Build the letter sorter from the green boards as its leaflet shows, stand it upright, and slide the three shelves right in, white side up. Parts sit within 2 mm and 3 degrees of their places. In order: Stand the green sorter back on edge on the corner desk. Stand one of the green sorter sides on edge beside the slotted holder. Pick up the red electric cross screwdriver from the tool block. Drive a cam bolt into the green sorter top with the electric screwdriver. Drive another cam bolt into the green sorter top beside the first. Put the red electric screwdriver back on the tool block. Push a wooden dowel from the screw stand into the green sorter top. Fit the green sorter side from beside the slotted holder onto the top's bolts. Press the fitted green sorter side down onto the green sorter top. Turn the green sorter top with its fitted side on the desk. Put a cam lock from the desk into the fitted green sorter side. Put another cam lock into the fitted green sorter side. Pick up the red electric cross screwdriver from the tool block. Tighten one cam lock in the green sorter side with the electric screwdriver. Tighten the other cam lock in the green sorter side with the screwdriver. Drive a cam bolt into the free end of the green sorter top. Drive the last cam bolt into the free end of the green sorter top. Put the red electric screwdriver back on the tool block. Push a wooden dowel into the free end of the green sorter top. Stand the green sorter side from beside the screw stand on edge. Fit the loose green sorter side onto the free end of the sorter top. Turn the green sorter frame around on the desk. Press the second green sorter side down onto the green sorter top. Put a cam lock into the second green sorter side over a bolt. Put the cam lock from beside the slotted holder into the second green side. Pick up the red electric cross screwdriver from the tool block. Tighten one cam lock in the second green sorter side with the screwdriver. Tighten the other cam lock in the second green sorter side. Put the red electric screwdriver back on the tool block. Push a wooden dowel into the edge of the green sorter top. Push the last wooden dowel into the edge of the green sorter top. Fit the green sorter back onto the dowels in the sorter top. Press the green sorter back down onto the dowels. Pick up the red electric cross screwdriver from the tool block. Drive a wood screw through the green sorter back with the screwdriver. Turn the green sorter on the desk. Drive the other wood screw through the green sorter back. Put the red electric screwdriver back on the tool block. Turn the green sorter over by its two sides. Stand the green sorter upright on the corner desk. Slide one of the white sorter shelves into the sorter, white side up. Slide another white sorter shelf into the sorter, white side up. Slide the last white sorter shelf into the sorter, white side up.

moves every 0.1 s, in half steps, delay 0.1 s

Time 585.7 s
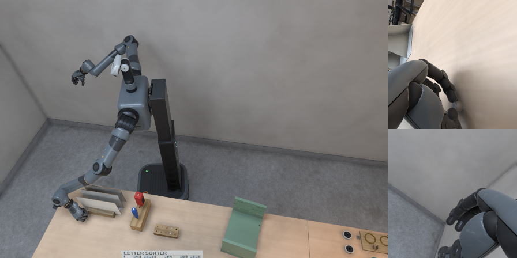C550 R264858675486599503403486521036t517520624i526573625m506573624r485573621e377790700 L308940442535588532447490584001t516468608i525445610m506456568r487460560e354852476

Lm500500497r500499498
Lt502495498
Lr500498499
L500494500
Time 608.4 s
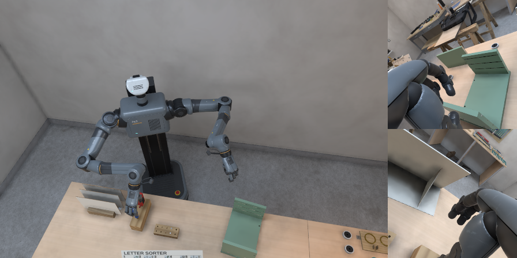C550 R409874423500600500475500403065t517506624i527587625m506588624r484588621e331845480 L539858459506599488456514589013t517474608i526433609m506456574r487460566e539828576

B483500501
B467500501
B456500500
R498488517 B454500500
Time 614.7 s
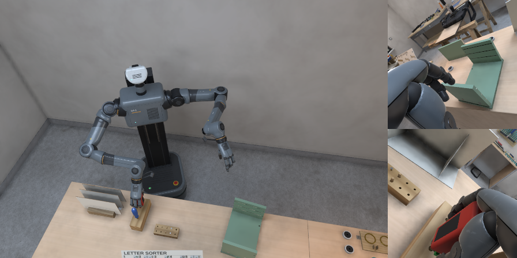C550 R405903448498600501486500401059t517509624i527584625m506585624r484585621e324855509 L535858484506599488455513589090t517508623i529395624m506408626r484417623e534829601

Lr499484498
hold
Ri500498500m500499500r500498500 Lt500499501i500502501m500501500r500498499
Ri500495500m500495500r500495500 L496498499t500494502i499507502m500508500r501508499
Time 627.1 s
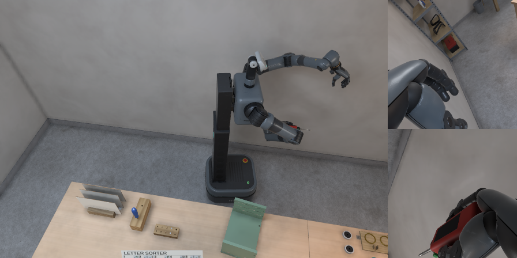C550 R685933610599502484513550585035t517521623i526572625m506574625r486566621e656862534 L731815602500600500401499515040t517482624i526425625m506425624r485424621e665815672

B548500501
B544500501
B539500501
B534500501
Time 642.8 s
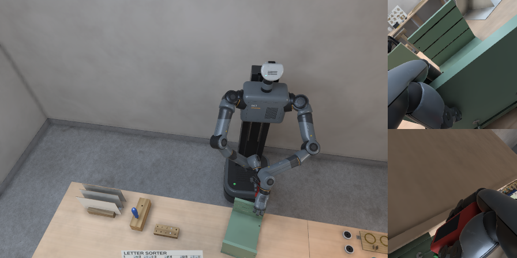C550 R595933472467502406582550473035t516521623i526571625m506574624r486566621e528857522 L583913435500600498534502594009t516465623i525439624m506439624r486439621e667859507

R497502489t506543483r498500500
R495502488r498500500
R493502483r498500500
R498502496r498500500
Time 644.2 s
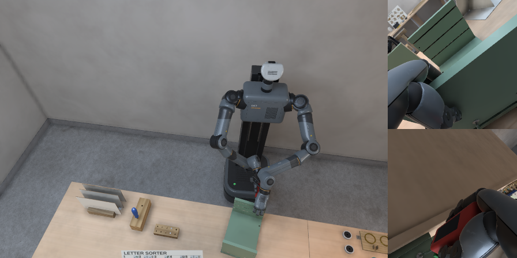C550 R595933471468502405582550473035t516521623i526571625m506573624r486566620e527857522 L583913435500600498534502594009t516464623i525439624m506439624r486439621e667859507

R489502474r498500500
R488500471r498500500 L501534501
R488500471r498500500 L503536503
R488500471t506545480i498470489m500483495r500499501
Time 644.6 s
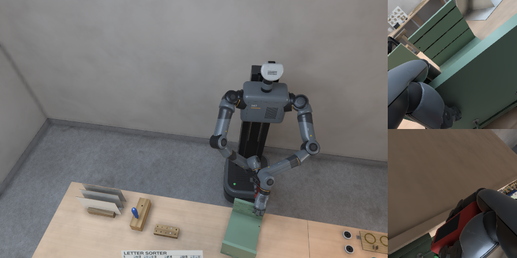C550 R594933470468502405582550473035t516521623i526571625m506574624r486566620e527857522 L582914435500600498534502594009t516463622i525438624m506438624r486438621e667859507

R488500471
R487500470 L503536505
R487498470 L505538507
R487496470
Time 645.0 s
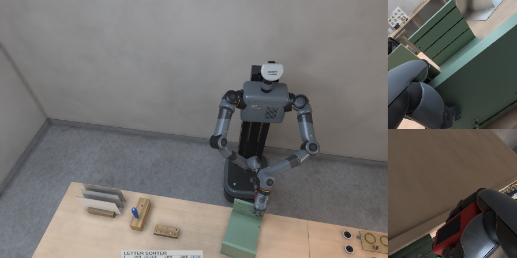C550 R594933469468503405582551474035t510521622i526570625m506575625r486567622e527857522 L582914434500600497534503594009t516463622i525437624m506437624r486437621e667859507

R487496470
R485496468
R485496465 L503540508
hold
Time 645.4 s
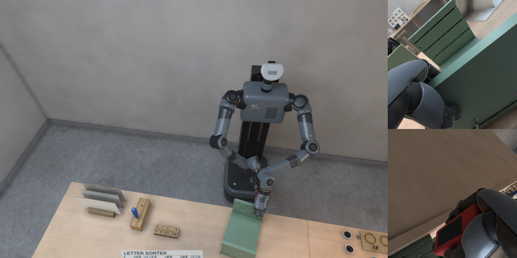C550 R594933469468503405582551474035t508521622i526569625m506575625r486567622e527857522 L582914434500600497534503594009t516462622i525437624m506436624r486436622e667859507

L505540510
R485496468
hold
hold
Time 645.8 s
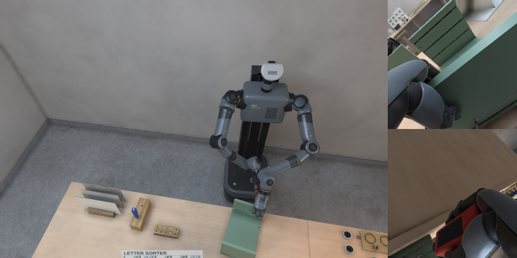C550 R594934469468503405582552474035t507520622i525568625m506575625r486567622e527856522 L582914434500600497534503594009t516462622i525437624m506436624r486436622e667859507

hold
hold
hold
hold
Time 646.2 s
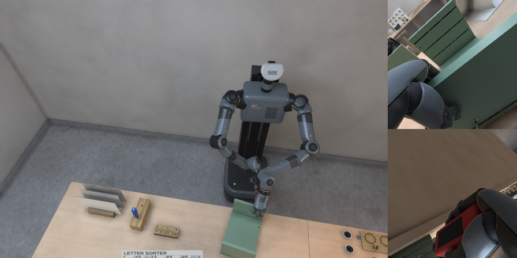C550 R594934469468503405582552474035t506520622i525568625m506575625r486567622e527856522 L582914434500600497534503594009t516462622i525437624m506436624r486436622e667859507

hold
hold
R487496472
R490496478
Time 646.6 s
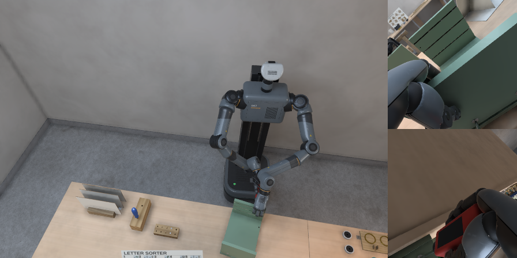C550 R594933469468503405582552474035t506520622i525568625m506575625r486567622e527856522 L582914434500600497534503594009t516462622i525437624m506436624r486436622e667859507

R491498484
R494498489
R497498500
R502498510
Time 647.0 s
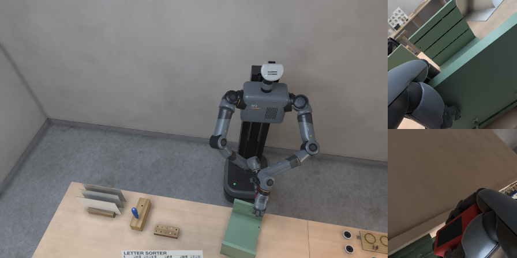C550 R594933469468503405582551474035t508520622i526569625m506575625r486567622e527857522 L582914434500600497534503594009t516462622i525437624m506436624r486436622e667859507

R507498525t512545481m500481494
R512496538 L506538511
R512494535e504506501
R510496525t510545481
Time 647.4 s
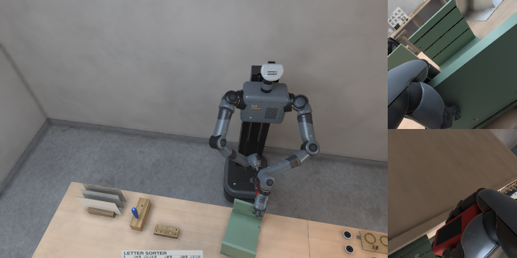C550 R596932476467502405582550473035t510520622i526569625m506575625r486566622e527859523 L582914434500600497534503594009t516462622i525437624m506436624r486436622e667859507

R505498512
hold
hold
hold
Rt510545481
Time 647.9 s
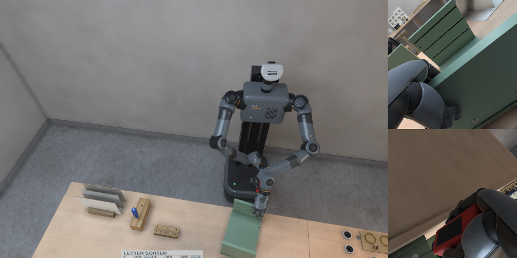C550 R596932478467502406582550473035t509520622i526569625m506575625r486567622e527859523 L582914434500600497534503594009t516462622i525437624m506436624r486436622e667859507

hold
R501500499
hold
hold
hold
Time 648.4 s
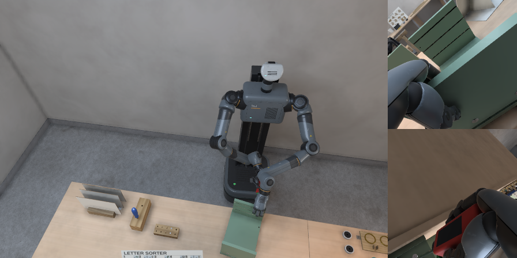C550 R597932478467502406582550473035t508521622i526569625m506575625r486567622e528859523 L582914434500600497534503594009t516462622i525437624m506436624r486436622e667859507

R485502502t510545482
R468502509
R446502516
R430500518
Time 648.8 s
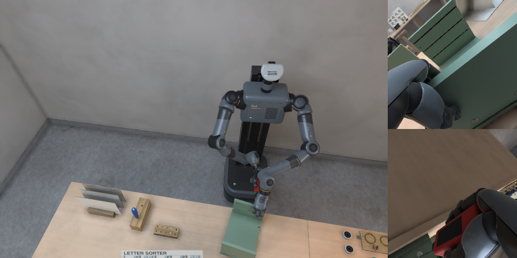C550 R592932480468502405582550473035t508521622i526569625m506575625r486567622e525858524 L582914434499600497534503594009t516462622i525437624m506436624r486436622e667859507

R426500517501502499500e437490529
R432502517e436498539
R448502513e450504538
R466500508
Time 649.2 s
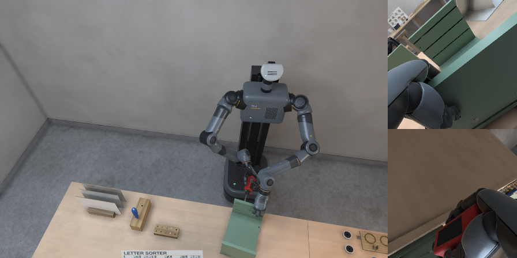C550 R576932484467503406582550473035t508521622i526569625m506575625r486567622e512856529 L582914434500600497534503594009t516462622i525437624m506436624r486436622e667859507

R483500501
hold
Rt509545482
hold
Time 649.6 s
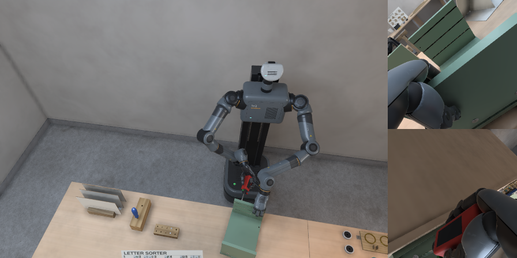C550 R573932485467503406582550473035t507521622i526569625m506575625r486567622e507856532 L582914434499600497534503594009t516462622i525437624m506436624r486436622e667859507

L500504497500500500500t506467483i498522492m500512496r501507498
L503512503503500500500t502488496i499508498m500504499r500502499
L505522507507498498500t500500499i500499500m500499500r500499500
L506520508t500500499i500498500m500498500r500498500
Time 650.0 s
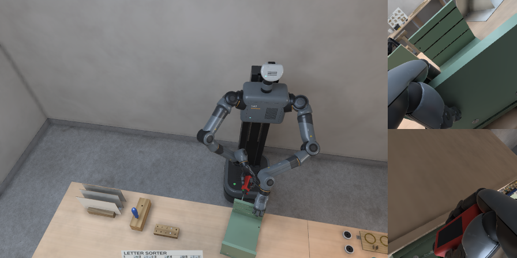C550 R573932485467503406582550473035t506521622i525569625m506575625r486568622e508856532 L582914434499600498535502594010t516463622i525436625m506436625r486436621e667859507

L503512505t500502500i500499500m500499500r500499500
L492500506t500502500i500499499m500499499r500498500
L479496511t500508501i500496500m500495500r500495500
L463496518t501510501i501494499m500494499r500495499
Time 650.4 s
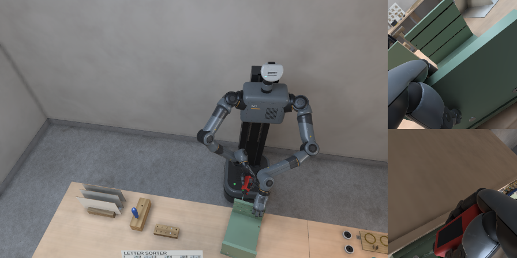C550 R573932485467503406582550473035t506521622i525569625m506575625r486568622e507856532 L581915435500600500534500594016t516465622i525433625m506433624r486433622e666859507

L450498520m500495500r500498499
L447500520t501505501i500499500m500499500r500501499
L447500520i500502501m500503501
L450498520i500503500r500501500
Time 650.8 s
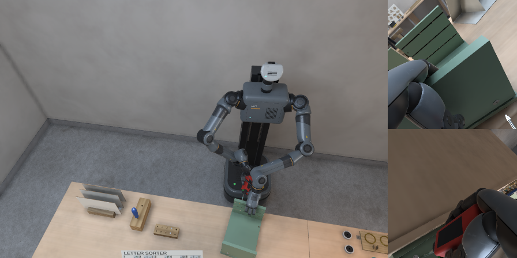C550 R573932485467503406582550473035t506521622i525569625m506575625r486568622e508856532 L570915439501600500534500594030t517475623i526428624m506428624r485430621e659860507

L450498520i500502500e460494500
L458500517i500501500
L470500513
L484500509
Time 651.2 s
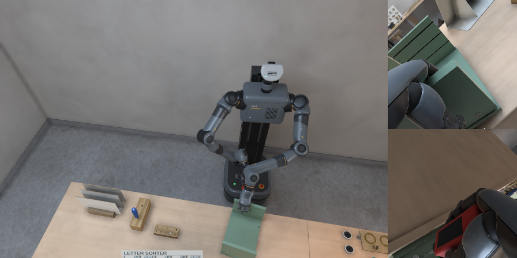C550 R573932485467503406582550473035t506521622i525569625m506575625r486568622e508856532 L560915443501600500534500594029t517475623i526430625m506430625r485430621e649859508

Li500501500m500501499
hold
Rt512544482
Lt500498500r500503500
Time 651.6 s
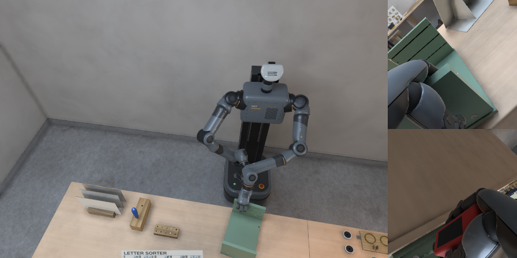C550 R573932485467503406582550473035t506521622i525569625m506575625r486568622e508856532 L559915443501600500534500594029t517475623i526430625m506430625r485430621e649860508

Lt500496500r500505500
Lt500496500m500501500r500499500
Lt500496500m500501500r500499500
Lt500497500m500501500
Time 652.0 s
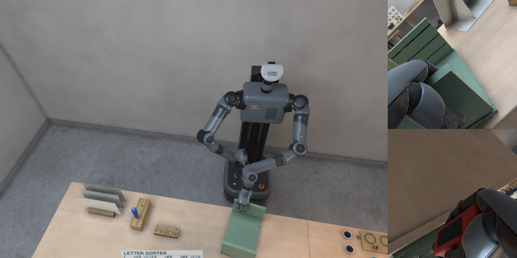C550 R573932485467503406582550473035t507521622i525569625m506575625r486567622e508856532 L559915443501600500534500594025t517472623i526430625m506430625r485431621e649860508

Lt500497500m500501500
Lt500497500m500501500
Lt500497500
Lt500497500
Lt500497500
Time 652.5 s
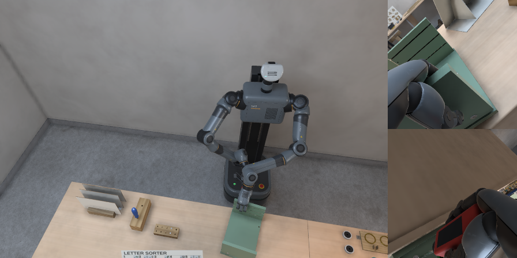C550 R573932485467503406582550473035t507521622i525569625m506575625r486567622e508856532 L559915444501600500534500594020t517467623i526430625m506430625r485430621e649860508

Lt500497500
Lt500497500
Lt500497500
Lt500497500
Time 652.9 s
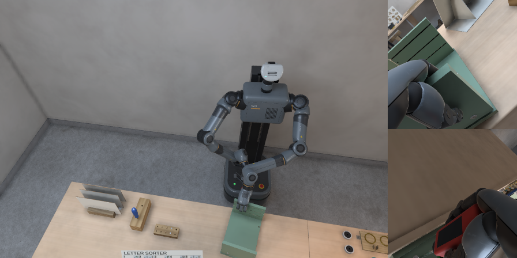C550 R573932485467503406582550473035t507521622i525569625m506575625r486567622e508856532 L559915444501600500534500594017t517464623i526430625m506430625r485430621e649860508

Lt500497500
Lt500497500
Lt500497500
L500504500t500501500i500502500r500501500
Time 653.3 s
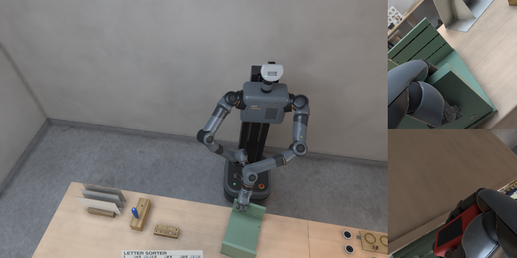C550 R573932485467503406582550473035t507521622i525569625m506575625r486567622e508856532 L559915444501600500534500594014t517461624i526430625m506430625r485430621e649860508

L500510500t502483493i499512497m500506498r500503499
L501514501t505467482i498522493m500512496r500506498
L501516501t508457471i498528489m500515494r501507498
L501520501
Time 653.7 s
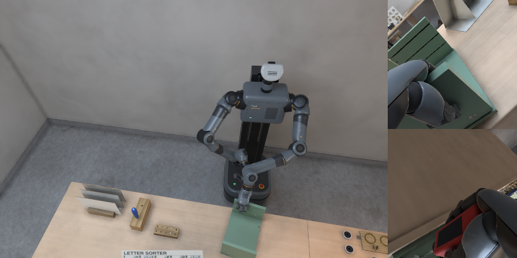C550 R573932485467503406582550473035t507521622i525569625m506575625r486567622e508856532 L559916444500600499534501594009t516458623i525433624m506432624r486432620e649860508

L501522501t508459472
L500524500
L501526499
L503528500
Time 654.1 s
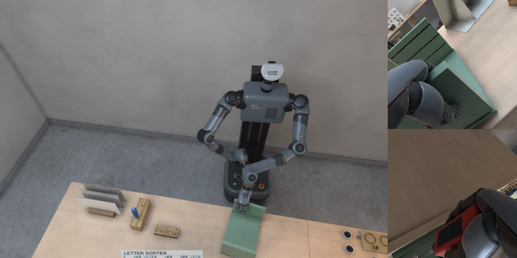C550 R574932485467503406582550473035t507521622i525569625m506575625r486567622e508856532 L559916444500600498534502594009t516458622i525433624m506432624r486432620e648860508

R498502496500500500500
L501530499
hold
hold
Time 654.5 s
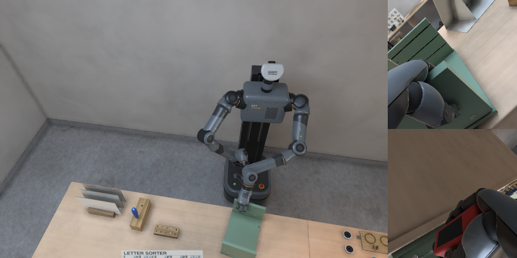C550 R574932485467503406582550472035t507521622i525569625m506575625r486567622e508856532 L559916444500600498534502594009t516458622i525433624m506432624r486432620e648861508

hold
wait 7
R486506485500496500500
R477510474500494500500
R476510470501494499500
